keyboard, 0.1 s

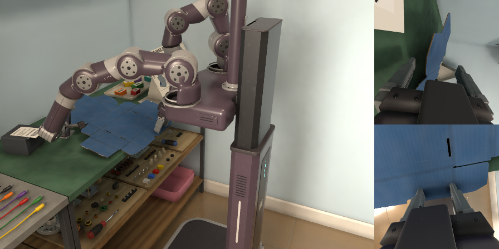R -120 722 1444, -36 92 18, 43 -1 90, 60. L -497 647 1359, 2 24 97, 12 -96 24, 94. Base. Camera 731, 0 44 90, 100 0 0

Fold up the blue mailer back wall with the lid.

L> d1 f4 w13
